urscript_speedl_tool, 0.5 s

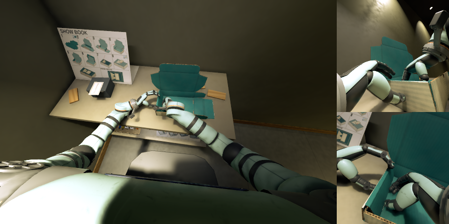R -39 582 354, -44 89 10, 22 0 97, 23, tips 10 22 104, 17 57 105, 4 58 105. L -74 549 375, 91 42 2, -30 68 -67, 51, tips 11 -7 104, 18 -71 105, 3 -70 105. Base. Head 6 56. Camera 602, -1 88 48, 100 1 0

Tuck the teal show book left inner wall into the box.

speedl(in_tool([0.027, -0.004, 0.015, 0.00, 0.00, 0.00]), a=5) # right
rq_move(172) # right
set_thumb([0.006, -0.002, 0.002]) # right
set_index([0.002, 0.002, 0.002]) # right
set_middle([0.000, 0.000, 0.000]) # right
speedl(in_tool([0.002, -0.002, 0.006, 0.00, 0.00, 0.00]), a=5) # left
rq_move(136) # left
set_thumb([0.006, -0.002, -0.001]) # left
set_index([0.000, 0.000, 0.000]) # left
set_middle([0.000, 0.000, 0.000]) # left
set_base([0.000, 0.000, 0.000])
set_head([0.00, 0.00])
